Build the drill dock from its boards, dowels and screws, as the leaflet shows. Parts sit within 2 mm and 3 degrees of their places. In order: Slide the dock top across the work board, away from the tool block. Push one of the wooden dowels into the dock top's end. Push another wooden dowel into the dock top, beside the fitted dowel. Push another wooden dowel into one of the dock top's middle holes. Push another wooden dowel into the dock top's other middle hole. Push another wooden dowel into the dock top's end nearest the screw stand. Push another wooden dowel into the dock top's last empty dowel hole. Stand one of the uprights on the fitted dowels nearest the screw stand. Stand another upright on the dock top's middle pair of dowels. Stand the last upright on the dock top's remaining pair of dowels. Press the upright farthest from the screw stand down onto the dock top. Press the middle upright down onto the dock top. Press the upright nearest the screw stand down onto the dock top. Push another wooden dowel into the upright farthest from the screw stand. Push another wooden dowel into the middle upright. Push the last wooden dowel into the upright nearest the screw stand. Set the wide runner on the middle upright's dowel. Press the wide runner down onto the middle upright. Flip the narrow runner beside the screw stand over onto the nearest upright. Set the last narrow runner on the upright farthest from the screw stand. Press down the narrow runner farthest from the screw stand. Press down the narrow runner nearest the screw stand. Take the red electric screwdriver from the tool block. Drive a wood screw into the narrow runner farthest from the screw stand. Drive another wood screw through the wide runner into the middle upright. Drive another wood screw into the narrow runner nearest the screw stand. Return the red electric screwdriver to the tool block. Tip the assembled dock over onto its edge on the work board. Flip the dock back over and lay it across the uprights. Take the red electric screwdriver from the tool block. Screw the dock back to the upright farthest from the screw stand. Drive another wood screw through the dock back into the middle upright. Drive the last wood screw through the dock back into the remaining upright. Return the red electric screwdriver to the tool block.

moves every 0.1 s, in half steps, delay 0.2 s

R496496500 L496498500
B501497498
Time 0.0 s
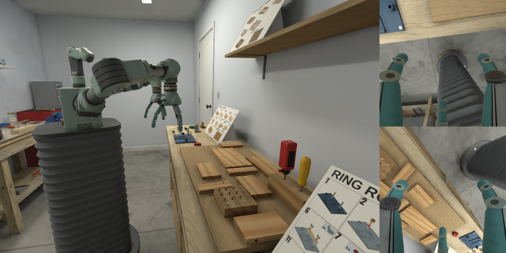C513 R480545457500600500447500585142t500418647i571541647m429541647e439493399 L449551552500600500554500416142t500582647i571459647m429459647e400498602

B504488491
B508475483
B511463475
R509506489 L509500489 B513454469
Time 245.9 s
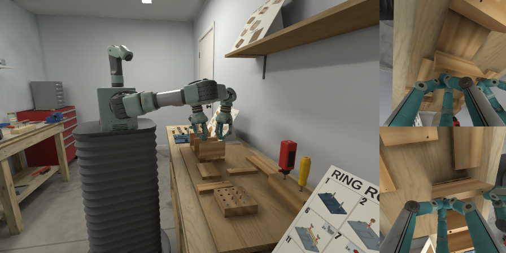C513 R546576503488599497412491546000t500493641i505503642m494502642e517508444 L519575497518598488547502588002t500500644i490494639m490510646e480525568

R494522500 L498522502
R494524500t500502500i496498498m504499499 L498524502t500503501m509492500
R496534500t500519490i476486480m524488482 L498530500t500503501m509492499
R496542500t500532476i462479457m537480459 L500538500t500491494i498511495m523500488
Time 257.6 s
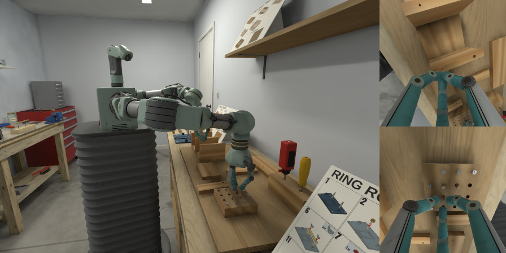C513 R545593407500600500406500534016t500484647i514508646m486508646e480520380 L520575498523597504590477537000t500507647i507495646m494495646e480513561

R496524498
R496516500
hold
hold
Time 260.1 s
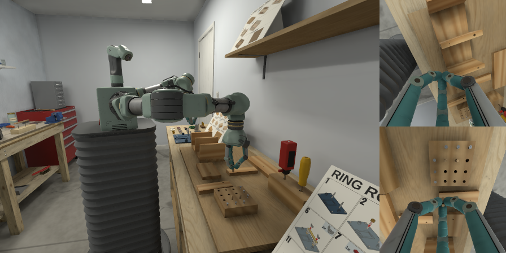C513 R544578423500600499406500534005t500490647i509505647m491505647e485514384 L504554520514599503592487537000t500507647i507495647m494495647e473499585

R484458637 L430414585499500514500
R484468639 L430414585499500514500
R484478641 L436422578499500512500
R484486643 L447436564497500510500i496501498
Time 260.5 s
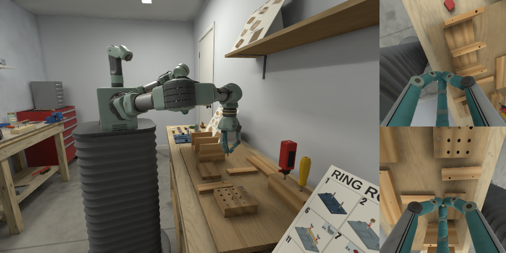C513 R542570444500600499406500534005t500490647i509505647m491505647e493507394 L493540534507600501593493537000t500507647i507495647m493495647e464491598

R485492645 L463454543
R485496645 L478474524
R485498645
R486498643
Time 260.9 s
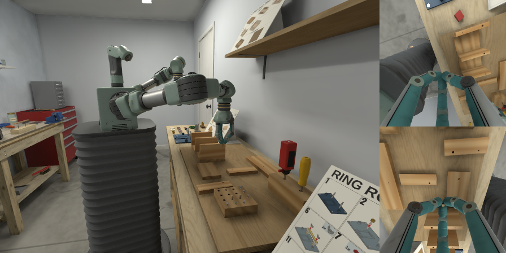C513 R541567467500600499406500534005t500490647i509505647m491505647e503504408 L484529545502600500593498537000t500507647i507495647m493495647e454484607

R485498645 Lm504502498
R483496645e535494629
R483496647e527496630
R483496645e520498636
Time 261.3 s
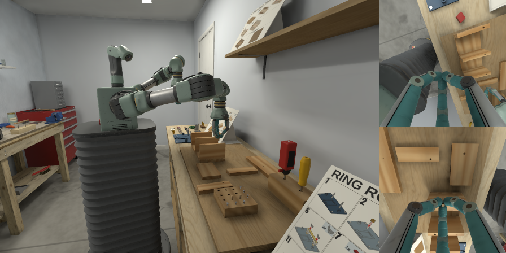C513 R539567490500600499406500534005t500490647i509505647m491505647e511503426 L484528546501600500593499537000t500507647i507495647m493495647e453484608

R483498645e512504637
R483498645 Li496502498
R483496645
R484496643
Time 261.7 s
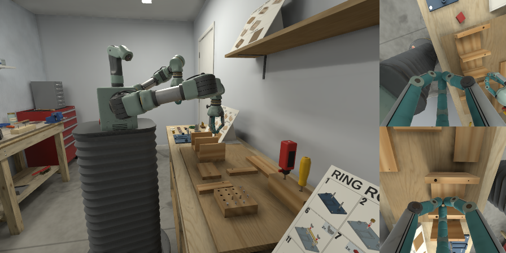C513 R538567514500600499406500534005t500490647i509505647m491505647e516502447 L483528546501600500593499537000t500507647i507495647m493495647e453483608

R484498643502500498500
R484498643 Li495501498
R486498643
R486496641
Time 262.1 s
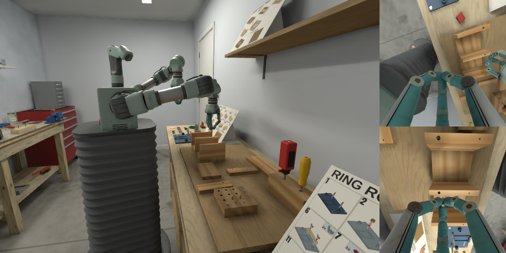C513 R536567537499600499406500534005t500490647i509505647m491505647e515503470 L483528546501600500593499537000t500507647i507495647m493495647e453483608

R485508625
R487526595
R492534560
R496526528t500502499i498498498m503499498
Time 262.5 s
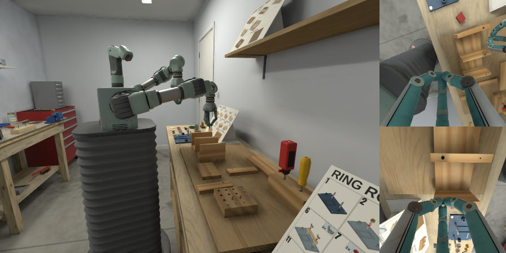C513 R535567560499600499406500534005t500490647i509505647m491505647e507506495 L483528546501600500593499537000t500507647i506494647m493495647e453483608

Lm505502498
hold
hold
hold
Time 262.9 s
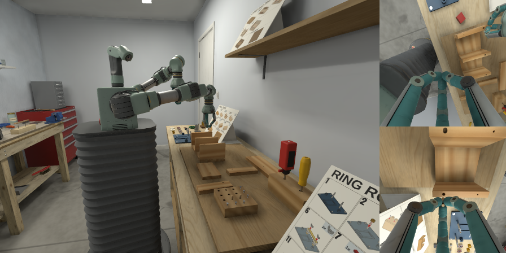C513 R534572568500600499406500534005t500490647i509505646m491506646e502510505 L483528547501600500593499537000t500507647i506494647m493495647e453483608

hold
hold
R496498494 L498498496
R497498492
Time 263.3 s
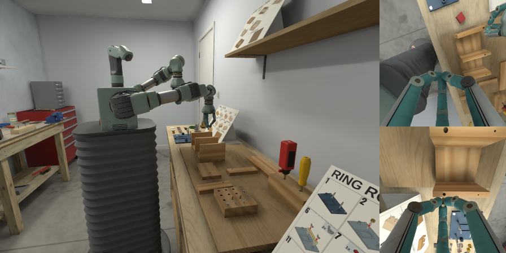C513 R534572568500600500406500534005t500490647i510505646m491506646e502510505 L483528547501600500593499537000t500507647i506494647m494495647e453483608

L498498494
hold
hold
hold
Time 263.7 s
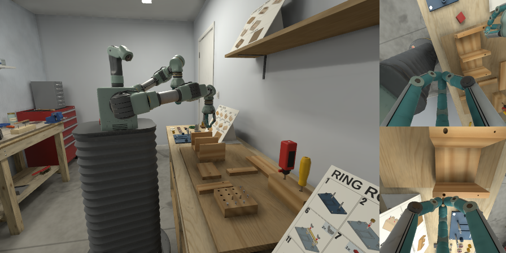C513 R534572568500600500406500534005t500490647i510505646m491506646e503510504 L483528546501600500593499537000t500507647i507494647m494495647e453483608

R496508494
R495518492
R495524492
R496524494
R496518496
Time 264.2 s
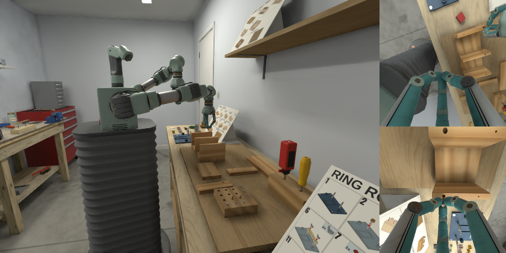C513 R534574567500600500406500534005t500490647i510505646m491506646e503511504 L483528546501600500593499537000t500507647i507494647m494495647e453483608

R498510496 Lm504503498
R500504496
R504500496i497500499
R504500498
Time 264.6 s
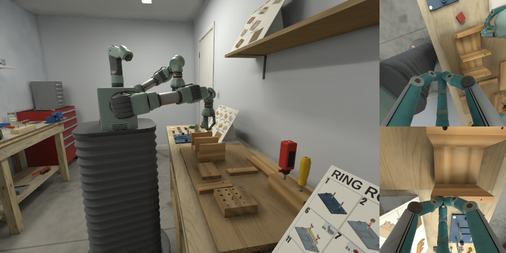C513 R534577567500600500406500534005t500491646i510504646m490506646e504513503 L483528546501600500593499537000t500507647i506494647m493495647e453484608

Ri496501499
Ri497499499
hold
hold
